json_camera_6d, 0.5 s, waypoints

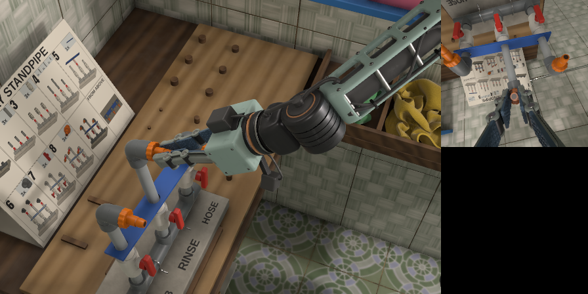R -83 10 992, -74 16 65, -36 73 -58, 16. Base. Camera 1156, 0 -63 -78
{"arm": {"position": [-0.083, 0.010, 0.992], "rotation": [0.566, 0.667, 0.484, -0.358, 0.728, -0.585], "gripper": 0.016}, "base": [0.000, 0.000, 0.000]}

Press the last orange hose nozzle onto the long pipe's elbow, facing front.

{"arm": {"position": [-0.078, 0.013, 0.992], "rotation": [0.541, 0.678, 0.497, -0.363, 0.722, -0.589], "gripper": 0.000}, "base": [0.000, 0.000, 0.000]}
